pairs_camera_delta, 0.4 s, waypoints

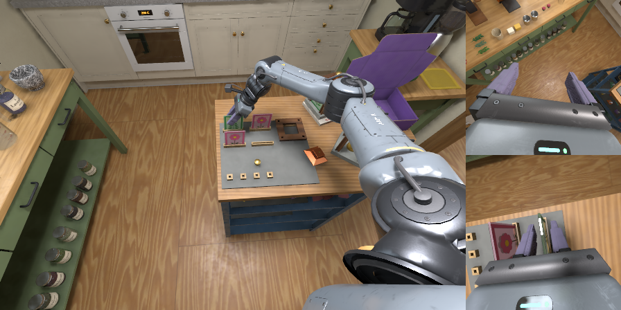R -10 -157 920, -51 47 72, -7 -85 52, 30. L -453 362 151, -50 5 87, 65 -64 41, 94. Base. Head -54 59. Camera 804, 0 -52 -86

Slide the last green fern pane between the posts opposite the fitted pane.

R: position x=+0 y=+0 z=+2 grip=-30 | L: position x=+0 y=+0 z=+0 | base forward=+0 left=+0 turn_left=+0.0
